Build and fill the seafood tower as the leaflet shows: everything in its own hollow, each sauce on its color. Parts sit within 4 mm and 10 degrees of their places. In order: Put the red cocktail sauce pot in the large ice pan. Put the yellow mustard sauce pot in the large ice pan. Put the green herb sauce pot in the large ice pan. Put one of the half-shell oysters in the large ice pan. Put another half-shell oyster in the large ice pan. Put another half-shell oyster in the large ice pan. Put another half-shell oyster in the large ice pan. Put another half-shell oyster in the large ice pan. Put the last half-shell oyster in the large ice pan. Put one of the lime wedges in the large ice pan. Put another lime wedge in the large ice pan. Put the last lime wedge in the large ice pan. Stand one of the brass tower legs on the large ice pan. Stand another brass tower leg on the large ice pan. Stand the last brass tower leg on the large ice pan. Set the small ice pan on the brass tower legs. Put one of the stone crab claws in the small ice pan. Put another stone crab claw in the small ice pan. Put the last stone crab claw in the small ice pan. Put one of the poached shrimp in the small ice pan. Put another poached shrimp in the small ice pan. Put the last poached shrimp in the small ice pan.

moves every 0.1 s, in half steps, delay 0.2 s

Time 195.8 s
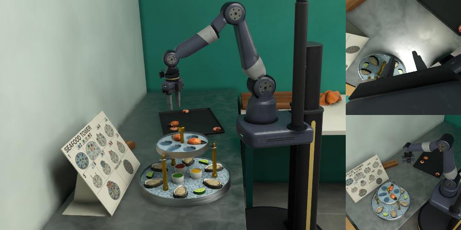C518 R493632681500600500555500584049e564528687

R496540622501464498500
R496542619501466498500
R495544620502464501500
R496546616502464501500
R499550616502464501500
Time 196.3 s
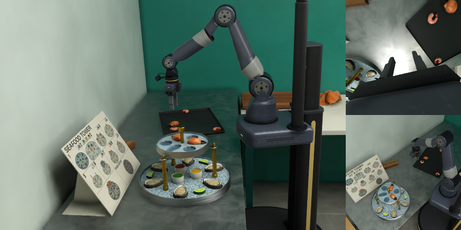C518 R492642714501600499524501597049e555533700

R496556616502464501500
R497558612502466501500
R496564609503466500500
R497566604503468500500
R497570594502474501500
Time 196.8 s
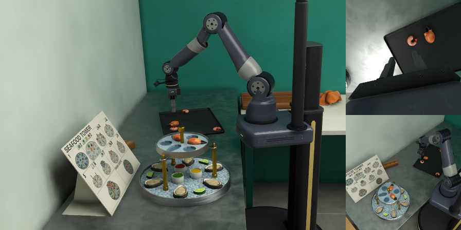C518 R491657745500600499491501600049e545544717

R498568584502480501500
R498556562502486501500
R497538536502492501500
R499516514502496501500
hold
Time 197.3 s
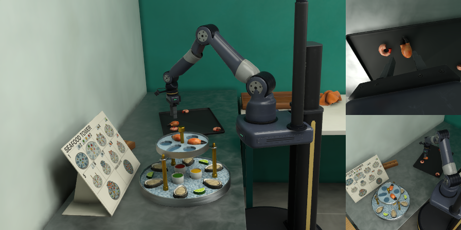C518 R490674766500600499472501596049e539557731

R500498500
hold
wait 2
R500500497
hold
R500498497
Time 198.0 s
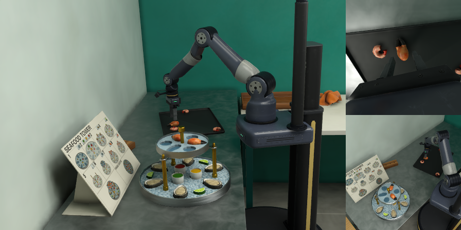C518 R490675767500600500471500596049e539558731

hold
R501498498
hold
R501510498
R501530498500502500500
R501540498
